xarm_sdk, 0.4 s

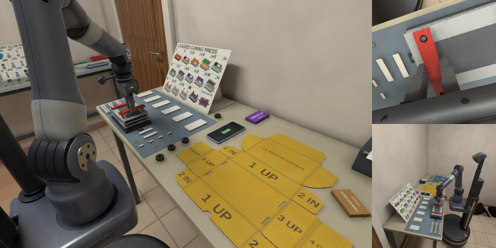R 333 284 91, -2 1 -100, 0 100 1, 21. Base. Camera 94 -477 445, 48 71 -51, 80 -59 -7
arm.set_servo_cartesian([332.7, 284.4, 90.6, 179.4, -0.9, 179.8])
arm.set_gripper_position(162)
base.move(0.0, 0.0, 0.0)

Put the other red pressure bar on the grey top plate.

arm.set_servo_cartesian([333.1, 284.4, 87.0, 179.2, -1.0, 179.8])
arm.set_gripper_position(111)
base.move(0.0, -0.1, 0.0)
